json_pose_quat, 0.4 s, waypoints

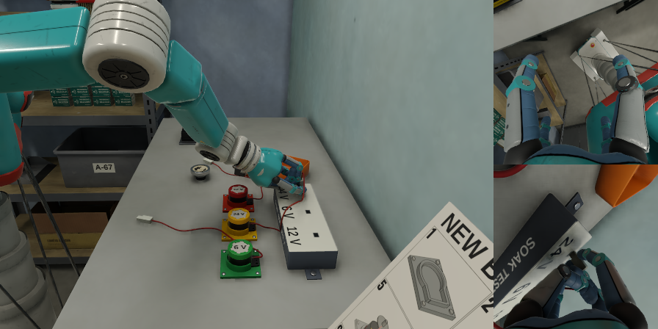R 630 -403 61, 78 -27 -56, 50 -26 83, 0, tips 0 24 80, 13 0 126, 0 -5 96, -10 0 124. L 276 87 254, 0 0 -100, 0 -100 0, 126, tips 0 73 123, 73 0 123, 0 -73 123, -73 0 123. Base. Camera 194 -931 441, 45 78 -44, 87 -49 1
{"right": {"position": [0.630, -0.403, 0.061], "rotation": [0.372, 0.739, 0.482, 0.288], "gripper": 0.000, "thumb": [0.000, 0.024, 0.080], "index": [0.013, 0.000, 0.126], "middle": [0.000, -0.005, 0.096], "ring": [-0.010, 0.000, 0.124]}, "left": {"position": [0.276, 0.087, 0.254], "rotation": [0.000, 1.000, 0.000, 0.000], "gripper": 0.126, "thumb": [0.000, 0.073, 0.123], "index": [0.073, 0.000, 0.123], "middle": [0.000, -0.073, 0.123], "ring": [-0.073, 0.000, 0.123]}, "base": [0.000, 0.000, 0.000]}

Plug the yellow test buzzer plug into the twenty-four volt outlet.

{"right": {"position": [0.629, -0.405, 0.066], "rotation": [0.309, 0.764, 0.510, 0.248], "thumb": [0.000, 0.023, 0.083], "index": [0.003, 0.000, 0.121], "middle": [0.000, -0.011, 0.087], "ring": [0.002, 0.000, 0.117]}, "base": [0.000, 0.000, 0.001]}
